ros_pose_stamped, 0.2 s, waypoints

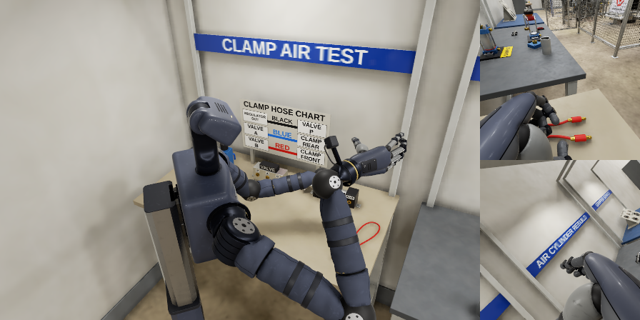R 501 -156 648, 59 81 -3, 79 -57 20, 96, tips 15 -12 123, 21 106 124, 4 106 125, -13 107 122, -28 104 102. L 535 64 101, -37 -39 -84, -71 70 -1, 14, tips 17 -26 106, 17 -68 108, 6 -43 75, -10 -40 66, -21 -39 59. Base. Camera -38 -874 1150, 17 82 -54, 96 -26 -8
right_pose: {position: {x: 0.5008, y: -0.1558, z: 0.6481}, orientation: {x: -0.604, y: -0.387, z: -0.650, w: 0.251}}
right_gripper: {position: 0.0960}
right_thumb: {thumb_x: 0.0149, thumb_y: -0.0119, thumb_z: 0.1231}
right_index: {index_x: 0.0211, index_y: 0.1056, index_z: 0.1242}
right_middle: {middle_x: 0.0039, middle_y: 0.1062, middle_z: 0.1253}
right_ring: {ring_x: -0.0125, ring_y: 0.1067, ring_z: 0.1216}
right_little: {little_x: -0.0281, little_y: 0.1044, little_z: 0.1022}
left_pose: {position: {x: 0.5348, y: 0.0644, z: 0.1014}, orientation: {x: 0.369, y: -0.886, z: 0.110, w: 0.257}}
left_gripper: {position: 0.0144}
left_thumb: {thumb_x: 0.0170, thumb_y: -0.0260, thumb_z: 0.1064}
left_index: {index_x: 0.0173, index_y: -0.0676, index_z: 0.1075}
left_middle: {middle_x: 0.0061, middle_y: -0.0433, middle_z: 0.0747}
left_ring: {ring_x: -0.0098, ring_y: -0.0400, ring_z: 0.0658}
left_little: {little_x: -0.0214, little_y: -0.0390, little_z: 0.0591}
base: {forward: 0.0000, left: 0.0000, turn_left: 0.000}

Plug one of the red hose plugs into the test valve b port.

right_pose: {position: {x: 0.5005, y: -0.1557, z: 0.6483}, orientation: {x: -0.603, y: -0.388, z: -0.650, w: 0.251}}
left_pose: {position: {x: 0.5460, y: 0.0298, z: 0.0655}, orientation: {x: 0.308, y: -0.922, z: 0.085, w: 0.217}}
left_thumb: {thumb_x: 0.0178, thumb_y: -0.0259, thumb_z: 0.1063}
left_middle: {middle_x: 0.0061, middle_y: -0.0432, middle_z: 0.0747}
left_ring: {ring_x: -0.0099, ring_y: -0.0401, ring_z: 0.0656}
left_little: {little_x: -0.0209, little_y: -0.0390, little_z: 0.0599}
base: {forward: -0.0001, left: 0.0000, turn_left: -0.001}
